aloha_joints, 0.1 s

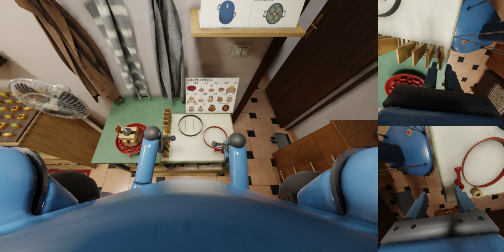R joints 1 -17 126 0 -108 91, 321 -218 176, 0 0 -100, 100 -3 0, 67. L joints -9 -11 120 0 -109 99, 356 172 176, 0 0 -100, -100 -1 0, 22. Torso joints 787. Base. Head 0 61. Camera 96 0 936, 49 0 -87, 0 -100 0
[-0.158, -0.191, 2.102, 0.000, -1.908, 1.734, 0.23, 0.016, -0.301, 2.193, 0.004, -1.891, 1.582, 0.71, 0.787, 0.000, 0.000, 0.000, 0.001, 1.060]

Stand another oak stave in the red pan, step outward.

[-0.158, -0.203, 2.037, 0.000, -1.832, 1.734, 0.23, 0.015, -0.302, 2.193, 0.004, -1.891, 1.582, 0.71, 0.787, 0.000, 0.000, 0.000, 0.000, 1.060]
